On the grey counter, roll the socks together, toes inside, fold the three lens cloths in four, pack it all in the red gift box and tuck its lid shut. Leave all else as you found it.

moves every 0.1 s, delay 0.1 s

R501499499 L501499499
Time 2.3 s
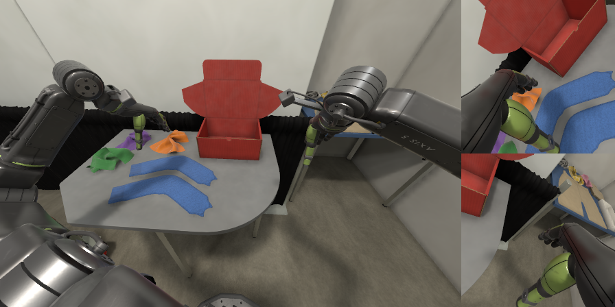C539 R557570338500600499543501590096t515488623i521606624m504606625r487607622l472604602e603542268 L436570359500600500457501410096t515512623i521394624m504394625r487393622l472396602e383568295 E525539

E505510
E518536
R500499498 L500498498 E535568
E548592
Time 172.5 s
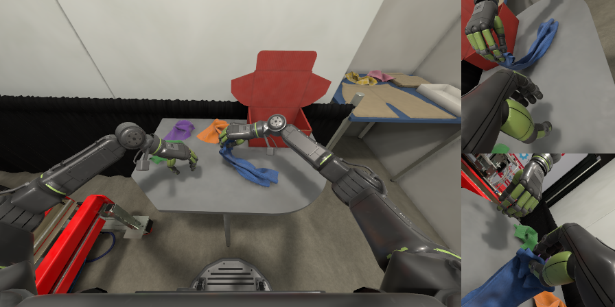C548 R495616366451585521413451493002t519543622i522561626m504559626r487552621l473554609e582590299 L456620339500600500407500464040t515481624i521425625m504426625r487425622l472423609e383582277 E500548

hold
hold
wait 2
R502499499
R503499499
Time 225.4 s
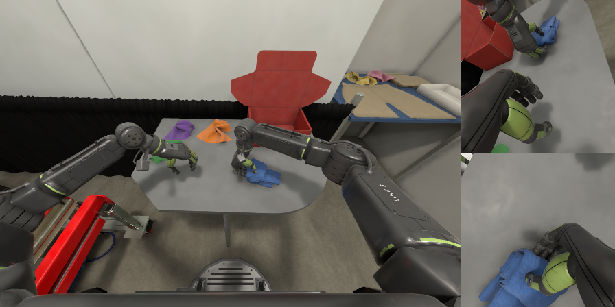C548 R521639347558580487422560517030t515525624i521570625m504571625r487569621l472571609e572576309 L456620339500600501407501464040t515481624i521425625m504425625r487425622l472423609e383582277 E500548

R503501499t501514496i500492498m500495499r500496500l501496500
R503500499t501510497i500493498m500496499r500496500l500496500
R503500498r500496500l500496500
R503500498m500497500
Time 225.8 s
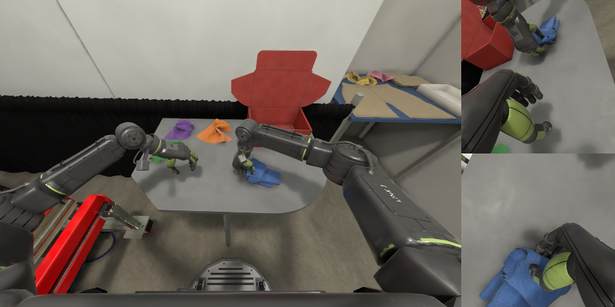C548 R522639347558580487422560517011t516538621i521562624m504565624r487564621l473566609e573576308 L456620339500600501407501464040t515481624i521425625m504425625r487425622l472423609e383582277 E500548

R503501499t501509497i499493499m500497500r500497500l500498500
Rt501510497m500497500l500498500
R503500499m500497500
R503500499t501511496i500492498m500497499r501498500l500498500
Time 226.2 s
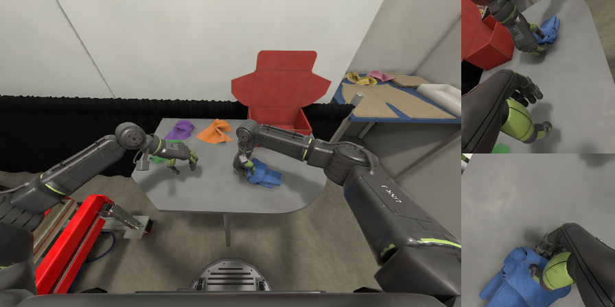C548 R523640347559580487422560517010t516538622i521561624m504563624r487561622l472563609e573576308 L456620339501600501407501464040t515481624i521425625m504425625r487425622l472423609e383582277 E500548

R503501499t501512496m500496499r501497500l500498500
Ri500491498
R501500499r500498500
R501499499t501513495m500497499r500498500l500499500
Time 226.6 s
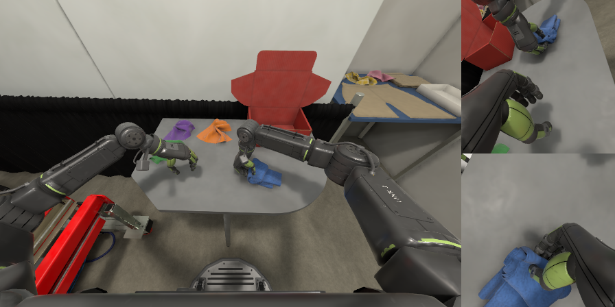C548 R523640347559580487422560517009t516537622i521560625m504561624r488559622l472560609e574577308 L456620339500600501407501464040t515481624i521425625m504425625r487425622l472423609e383582277 E500548

Rt501514495i499491497m500496499l500499500
hold
Rl500499500
Rt501515495r500498500l500499500
hold
Ri500490497
Rm500496499l500499500
R502499499500500501500
R503496499501500504500
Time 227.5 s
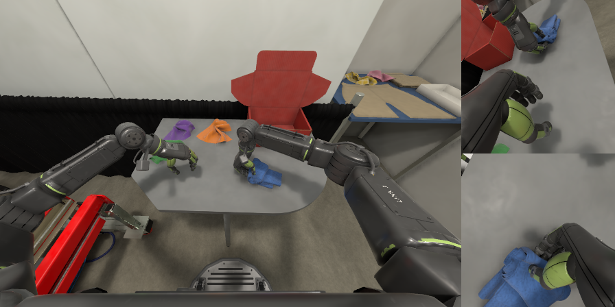C548 R523640347559580487422560517008t516537623i521560625m504560624r488557622l472558609e574576308 L456620339501600501407501464040t515481624i521425625m504425625r487425622l472423609e383582277 E500548

R504492498502500508500t501516495m501496499r500498499
R505488498502501511500t501516494l500499500
R506485498503501514500i500489496
R507486498503500514500i500488496m500495498
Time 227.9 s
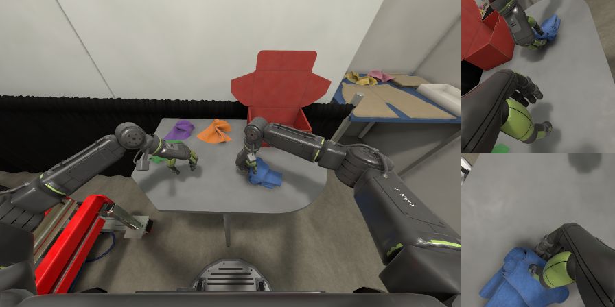C548 R524636346548587489415549519007t516538623i521560625m504560625r488556622l472558609e580576306 L456620339501600501407501464040t515481624i521425625m504425625r487425622l472423609e383582277 E500548

R507487497503500514500
R508488497503501514500
R509488497503501514500
R510489497503501514500
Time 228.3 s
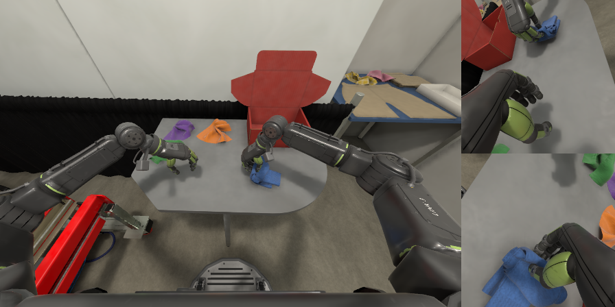C548 R526632346529596493407529522007t516538623i521560626m504560625r488556622l472557609e592578300 L456620339501600501407501464040t515481624i521425625m504425625r487425622l472423609e383582277 E500548

R510490497503501514500
R510492496503501514500
R510494496503501514500t501515494
R511495496503501514500
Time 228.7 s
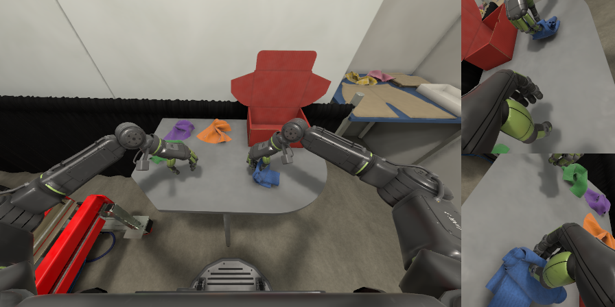C548 R530628345505600499403505524007t516539623i521560626m504560625r488556622l472557609e604580290 L456620339500600501407501464040t515481624i521425625m504425625r487425622l472423609e383582277 E500548

R511496496503501514500
R511496496503501513500
R512497496503501513500
R512498496503501514500
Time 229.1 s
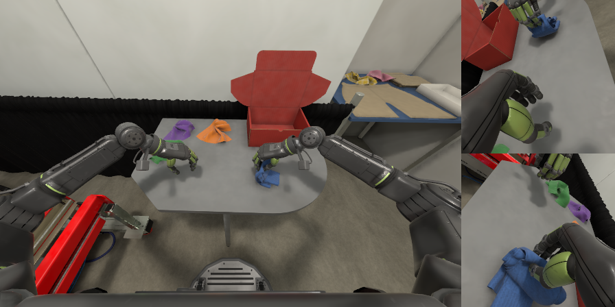C548 R533626344488599503404487525007t516539623i522560626m504560625r488556622l472557609e610582283 L456620339500600501407501464040t515481624i521425625m504425625r487425622l472423609e383582277 E500548

R512498495503501514500
R512499495504501514500e511505480
R512500495504501514500
R513502496504502514500
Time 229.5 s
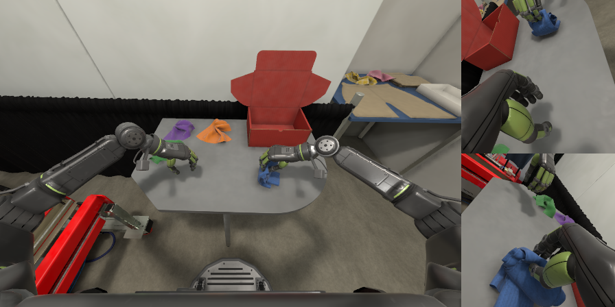C548 R538626342465593510410464525006t516539623i522560626m504560625r488556622l472557609e616586271 L456620339500600501407501464040t515481624i521425625m504425625r487425622l472423609e383582277 E500548

R513503496504502514500
R513506495504502514500
R513507495504502514500
R513508495504501513500
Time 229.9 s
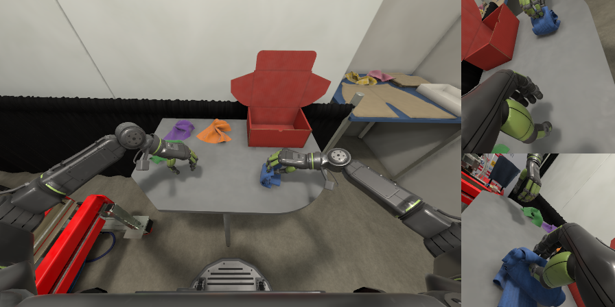C548 R543628341447583516421445526006t516539623i522560626m504560625r488556622l472557609e617592262 L456620339500600501407501464040t515481624i521425625m504425625r487425622l472423609e383582277 E500548

R511509495504501511500
R510509496503500509500
R509509496502500508500
R508510496502500507500
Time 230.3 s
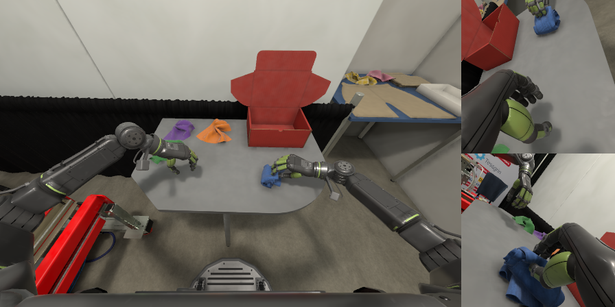C548 R547632339436574521430432523006t516539623i522560626m504560625r488556622l472557609e615598257 L456620339500600501407501464040t515481624i521425625m504425625r487425622l472423609e383582277 E500548

R507510496502500505500r500499500
R505507497501500503500
R503504499501500502500
R501502499
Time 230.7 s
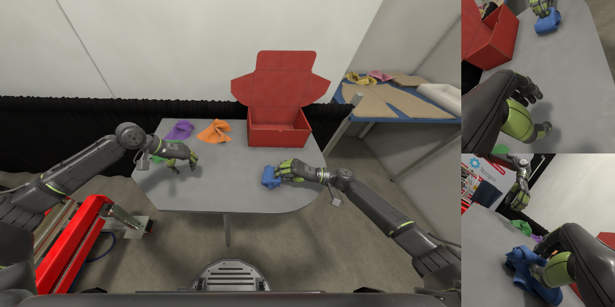C548 R550635339432570522434428522006t516539623i522560626m504560625r488555622l472557609e613601256 L456620339500600501407501464040t515481624i521425625m504425625r487425622l472423609e383582277 E500548

hold
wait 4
R499499500
hold
R499499499
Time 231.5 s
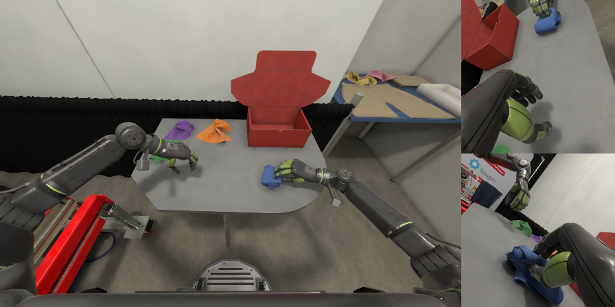C548 R550635339431569522434428521006t516539623i522560626m504560625r488555622l472557609e613601256 L456620339500600501407501464040t515481624i521425625m504425625r487425622l472423609e383582277 E500548

hold
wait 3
R501500499
R501501499
R502502498500500501500
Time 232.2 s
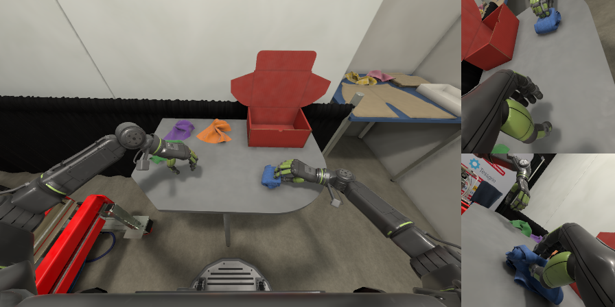C548 R550635339431569522434428521006t516539623i522560626m504560625r488555622l472557609e613601256 L456620339500600501407501464040t515481624i521425625m504425625r487425622l472423609e383582277 E500548

R502502498
R502502498
R502502499
hold
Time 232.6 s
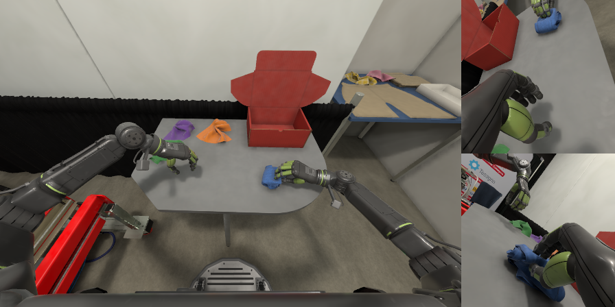C548 R551637338431569522435427522006t516539623i522560626m504560625r488555622l472557609e612602255 L456620339500600501407501464040t515481624i521425625m504425625r487425622l472423609e383582277 E500548

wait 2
R500499499
hold
R500498499500501498500
R500497499499501496500
R500497499498500493500t501514495i499489496
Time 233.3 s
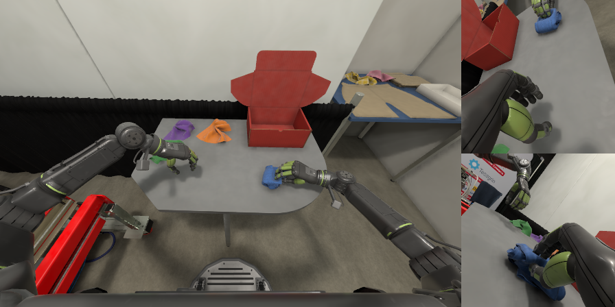C548 R551637338432570523434429522006t516539623i522560626m504560625r488555622l472557609e613601255 L456620339500600501407501464040t515481624i521425625m504425625r487425622l472423609e383582277 E500548

R500497499497500491500
R501496499497500490500t501510497i499491497m500496499r500501500l500501500
R501496499497500490500t500500499i499498499m500500499r500505500l500505500
R501496499497500490500t500493501i500503500m500503500r500508500l500508500
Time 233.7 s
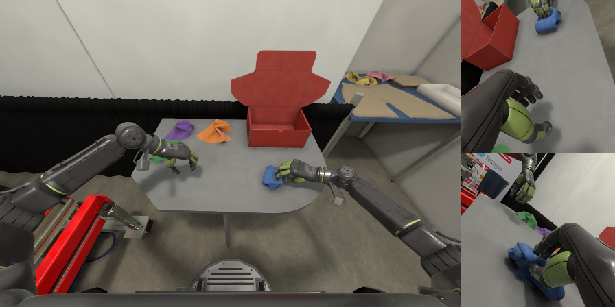C548 R551636338441578520426437525006t516539623i521560625m504560625r488556622l472557609e616597256 L456620339500600501407501464040t515481624i521425625m504425625r487425622l472423609e383582277 E500548

R501496498497500490500t500491501i500504500m500504500r500508500l500508500
R501496498497500490500t500490501i500506500m500505501r500506500l501507500
R501496499497500490500t500492501i500506500m500505501r500505500l501505500
R501496499497500490500t500496500i500504500m500503500r500504500l500504500
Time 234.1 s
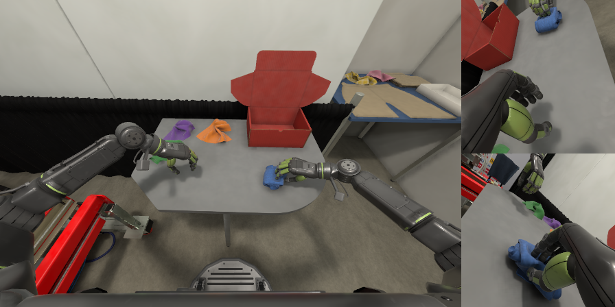C548 R552635337453587516418451528019t515530624i521564625m504564625r488564622l472566609e619591257 L456620339500600501407501464040t515481624i521425625m504425625r487425622l472423609e383582277 E500548

R502497499497500490500t500497500i500503500m500503500r500504500l500504500
R501497499497500490500r500503500
R501496499497500490500t500497500i500502500m500503500r500503500l500503500
R501495499497500491500l500502500
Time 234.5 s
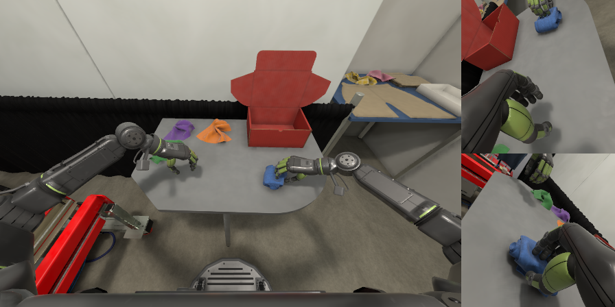C548 R554635337468594511411467530029t515525624i521569625m504569626r487569622l473571609e621585261 L456620339500600501407501464040t515481624i521425625m504425625r487425622l472423609e383582277 E500548

R500495499498500492500t500497500i500502500m500502500r500503500l500503500
R500495499498500492500r500502500
R500494499498500493500t500498500i500503500m500502500r500503500l500503500
R500494499498500493500i500502500
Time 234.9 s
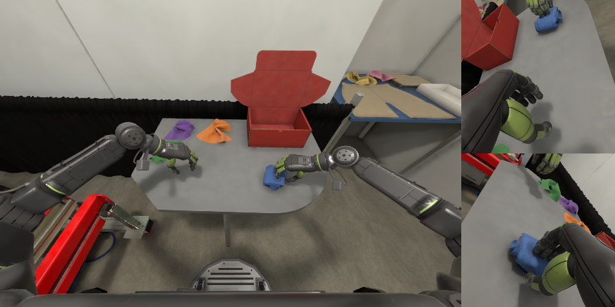C548 R554633337480598507407479531034t515522624i521571625m504571625r487572622l472574609e621582264 L456620339500600501407501464040t515481624i521425625m504425625r487425622l472423609e383582277 E500548

R500494499498500493500t500498500i500502500m500502500
R499495499498500495500
R499496499499500497500
hold
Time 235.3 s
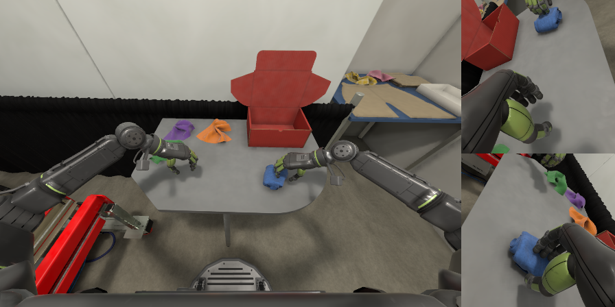C548 R555631337488599504406487532038t515521624i521573625m504573626r487574622l472576609e621581266 L456620339500600501407501464040t515481624i521425625m504425625r487425622l472423609e383582277 E500548

R500498499500500499500
hold
hold
R499495499499501499500
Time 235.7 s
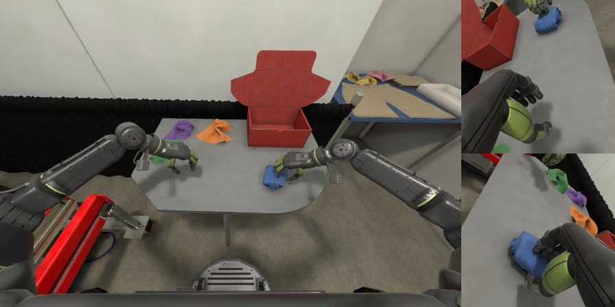C548 R555631337490599504406489532038t515520624i521573625m504573626r487574622l472576609e621581266 L456620339500600501407501464040t515481624i521425625m504425625r487425622l472423609e383582277 E500548

R498491498499503499500e502493502
R497486498499505498500
R498484498499506497500
R498483498499507497500
